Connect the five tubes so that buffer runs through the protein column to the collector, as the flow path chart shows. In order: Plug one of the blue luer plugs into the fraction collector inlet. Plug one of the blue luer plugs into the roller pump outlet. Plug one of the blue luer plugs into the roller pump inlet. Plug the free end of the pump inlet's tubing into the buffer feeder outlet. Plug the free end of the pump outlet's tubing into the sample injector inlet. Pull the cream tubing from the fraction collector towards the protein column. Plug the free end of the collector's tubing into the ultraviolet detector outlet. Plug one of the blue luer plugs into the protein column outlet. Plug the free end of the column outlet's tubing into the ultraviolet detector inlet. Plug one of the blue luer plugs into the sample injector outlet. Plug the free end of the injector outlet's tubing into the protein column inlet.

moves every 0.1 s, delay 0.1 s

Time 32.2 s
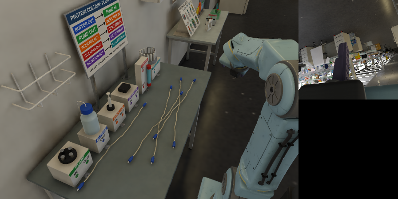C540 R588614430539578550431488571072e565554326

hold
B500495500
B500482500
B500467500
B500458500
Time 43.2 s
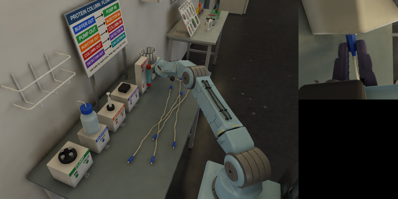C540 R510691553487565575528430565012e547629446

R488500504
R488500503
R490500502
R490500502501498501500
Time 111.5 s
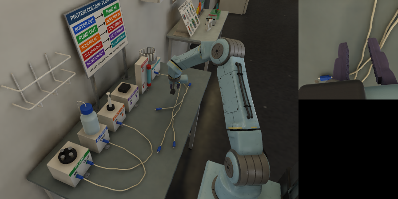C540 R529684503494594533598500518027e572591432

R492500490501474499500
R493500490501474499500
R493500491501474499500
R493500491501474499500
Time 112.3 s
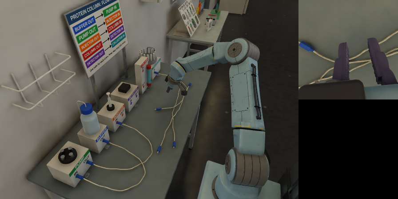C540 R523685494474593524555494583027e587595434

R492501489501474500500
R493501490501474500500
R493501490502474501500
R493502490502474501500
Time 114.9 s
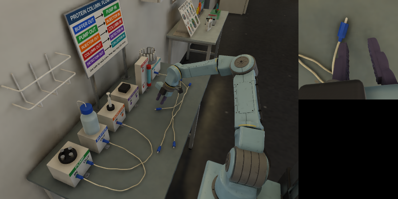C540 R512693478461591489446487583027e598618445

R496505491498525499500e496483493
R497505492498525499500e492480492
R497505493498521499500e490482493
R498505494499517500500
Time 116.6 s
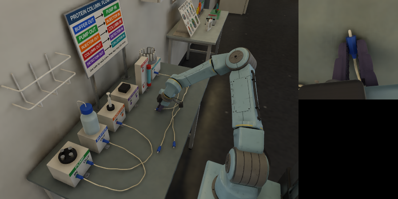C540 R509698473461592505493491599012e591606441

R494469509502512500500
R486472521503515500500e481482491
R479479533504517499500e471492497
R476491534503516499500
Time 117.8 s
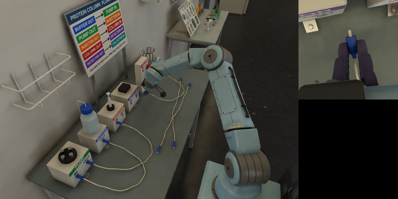C540 R491688495471591530539482590012e564602438

hold
R496503494
R492505489
R489506487
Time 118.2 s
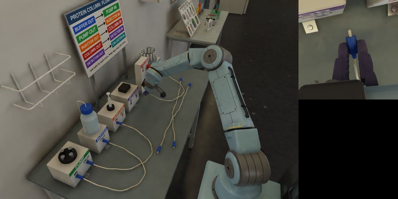C540 R490689493471591530539483590012e562602438

R490506488
R491505491
R493503496
R495501500
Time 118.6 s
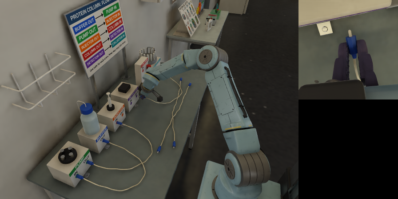C540 R486691489471591530539482590012e559601437

R494500502
R494500503
R494500503
R493500503
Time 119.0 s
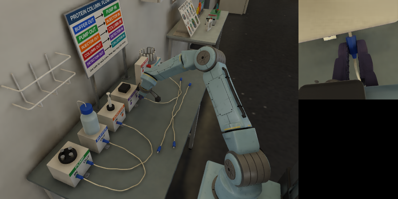C540 R483691489471591530539482591012e557602437

R492500502
R491500503
R490501502
R491501502
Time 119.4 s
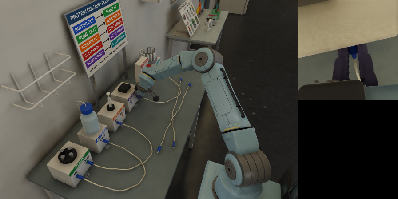C540 R481691490472591530539483590012e555604437

hold
hold
R498500500e504503503
R501500500e506501503
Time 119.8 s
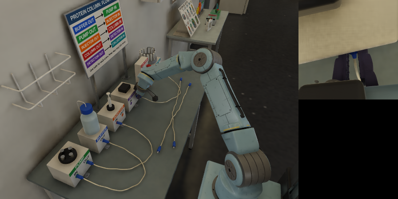C540 R480691490472591530540482590012e554604437

hold
hold
hold
R501500499500500500515
hold
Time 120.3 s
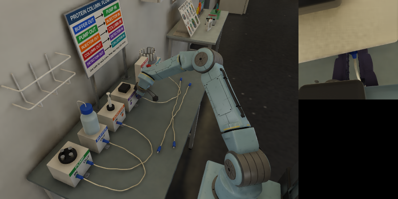C540 R480691491471591530539482590012e555605438

R501500500
hold
hold
hold
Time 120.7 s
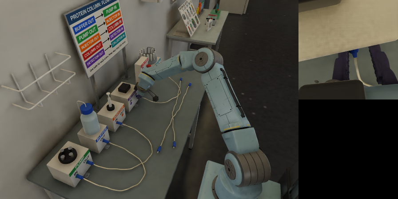C540 R480691490471591530539482590027e555605438

R501496497
R504492493
R512484490
R521478490500501500500
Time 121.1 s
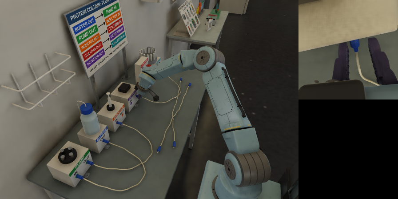C540 R483687488471591530539482590027e558600436

R531480495499509501500
R538486501498518501500
R543493510498523501500
R545497518498526502500
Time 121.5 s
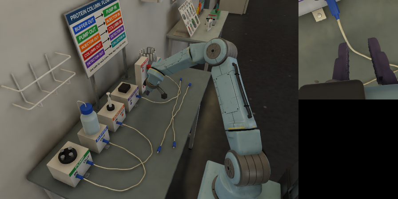C540 R499681488477591535559484579027e565590429

R543501524498527503500e511497498
R542502528499527503500e509501502
R540503529499526502500e506503504
R539504529499526502500
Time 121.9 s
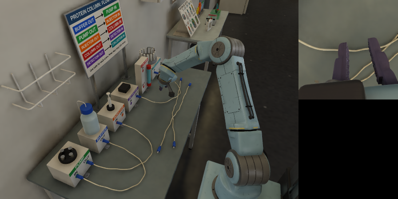C540 R518681500489591540587490549027e569589430

R539504528500527503500
R541504529501527503500
R540504529501526503500
R540504529501527502500
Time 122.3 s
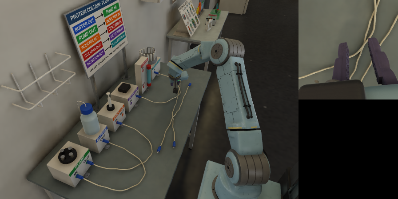C540 R535683513501591542599494510027e570593433

R539504528501526502500
R535506526501524502500e504517512
R531509524501522502500e503519513
R525512520502519502500e499519512
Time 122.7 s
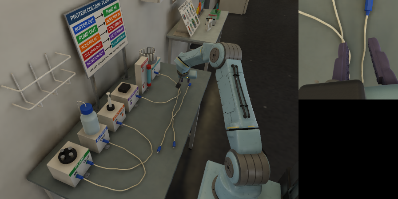C540 R550685523512590541597498477027e571598436

R518515516502516501500e496519511
R511515511501513501500
R504509506500507500500
R501503501
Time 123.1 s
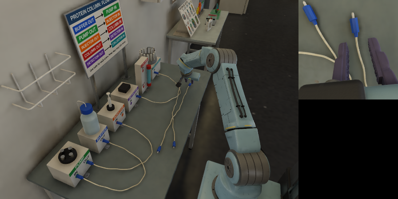C540 R557691529519590539590500455027e570606441

hold
hold
R503507505
R506513509
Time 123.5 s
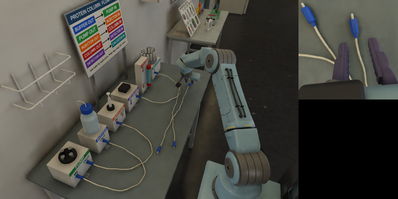C540 R557692530520590539589500455027e569607442

R506516509500501500500
R503513506
R501513503
R501511502500500500473
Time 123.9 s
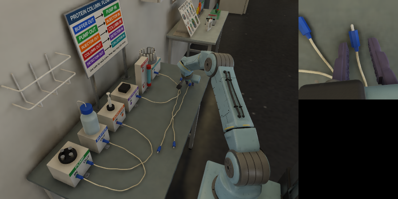C540 R559698533520590539589500454027e570613445

R502506500
R502501499
R502500499
hold
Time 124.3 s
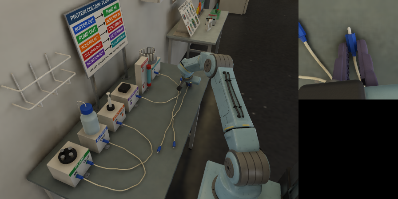C540 R560700533520590539589500454012e570614445

hold
R499491500500498500500
R497482499500496499500
R493477498499491497500
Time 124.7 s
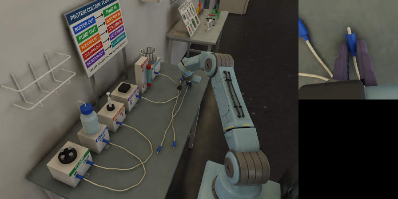C540 R559696533519590539590499457012e570612444

R489477497498484494500
R484477495497479492500
R477478492498477491500
R472484489499476491500e494485491
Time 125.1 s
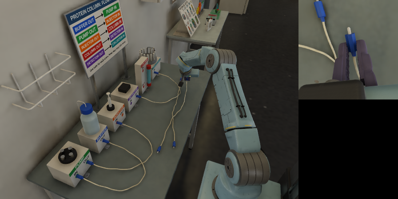C540 R552686530518589542598488485012e569605441

R470490488500476491500e492488492
R469495488501477491500e489490492
R466497487501476491500
R467499487502476491500
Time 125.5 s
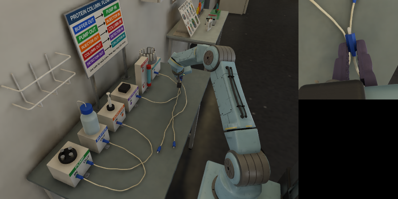C540 R540684525514587548595475517012e566601438

R468499487503476491500
R467498487504476492500
R467498487505476492500
R467499487505476492500
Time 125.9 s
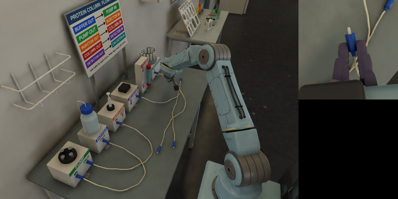C540 R524683519505582557576459551012e558596433

R467500488506476493500
R469500491506478495500
R471501494506480495500e489499496
R472504497506482496500
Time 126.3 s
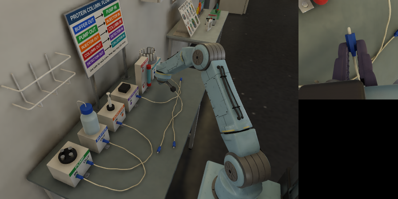C540 R510683515493576564550447568012e551595430

R474506500506483497500
R480506502505486498500
R486505503504489499500
R493503503502494499500
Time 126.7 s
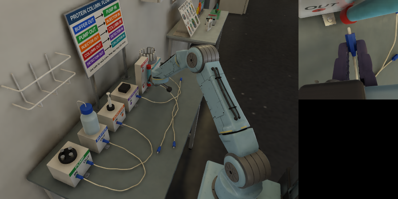C540 R501685515482572567534441573012e547597430

hold
hold
hold
hold
R497504497
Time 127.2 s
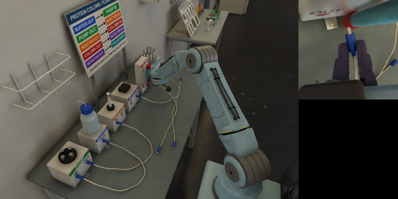C540 R500686516480572567531440574012e546598431

R493509493
R491512492
R492512492
R493509495
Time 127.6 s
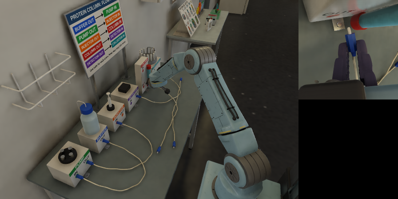C540 R497689513480572567531440573012e544600431

R494505498
R495502500
R495500502
R494500503
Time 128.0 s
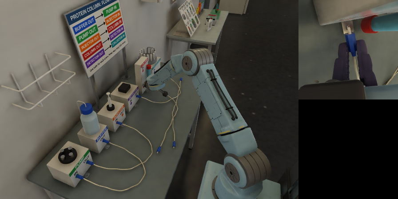C540 R495691512480572567531440574012e543601431

R493500503
R493500503
R493500504
R491500503
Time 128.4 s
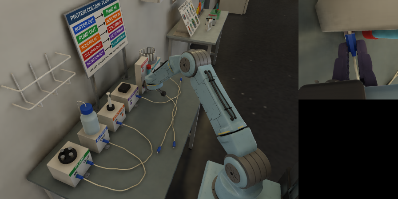C540 R492691513481572567531440574012e540602431

R489500503
hold
R493500502
hold
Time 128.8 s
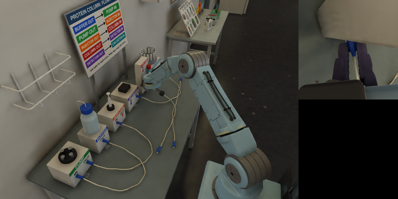C540 R491691514482572567532440573012e539603431

hold
R497500501
R501500501
R502500500
hold
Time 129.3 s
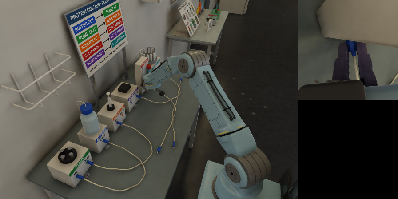C540 R491691514480572567531440574012e540603431

hold
R501500500500500500515
hold
hold
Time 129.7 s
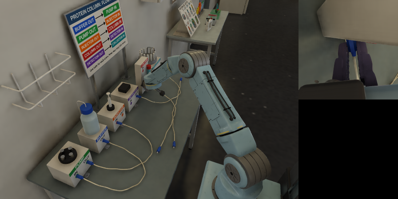C540 R491691514480572567531440574015e540603431

hold
hold
hold
R502497496
R504495492
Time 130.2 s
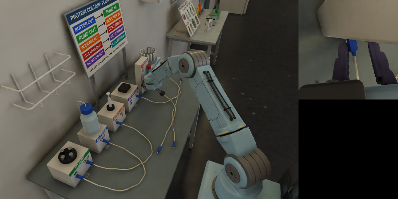C540 R491692514480572567531440574027e540603431

R509489487
R514484482499499500500
R518480475498494501500
R520480468496488501500
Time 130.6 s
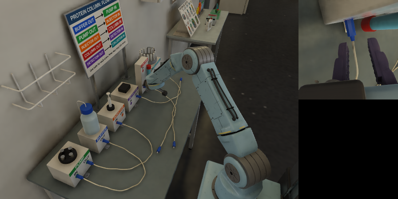C540 R496686507479572566530440574027e547592426

R521483460494482501500
R518488453492478501500
R514495448491476500500
R509500444492475499500
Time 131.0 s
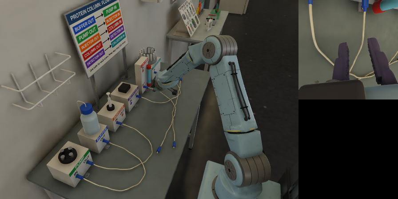C540 R504679491464576554512446584027e561583422

R506503444492475499500
R505504443492475499500
R505505443492476498500
R506505443492476497500
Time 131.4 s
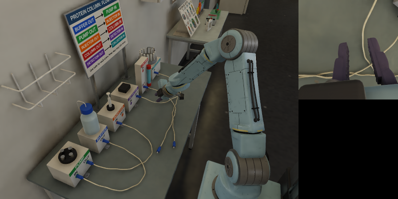C540 R507680467450582529479456587027e573577418

R506504444492476496500e498489486
R507504444493475495500e496490487
R507504443494475495500e493491486
R507504445494476494500e490492486
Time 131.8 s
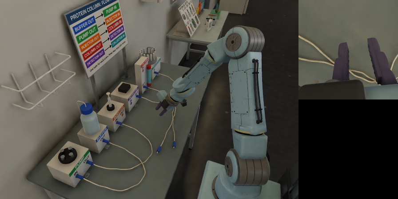C540 R510682439451587499442469575027e572571410

R507505449495477494500
R506506455496480495500
R504509462497483495500
R502512468497484495500
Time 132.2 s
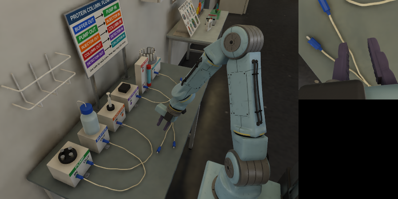C540 R513684420461590481421478557027e569569406

R499514477498487496500e479505504
R498515486499490497500e478507505
R498510493499494498500e485505503
Re494502501
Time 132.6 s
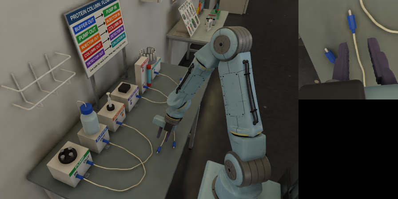C540 R513690409472592472410484540027e560571407

R500500500
hold
R499501500500500500494
R497504498499501497500
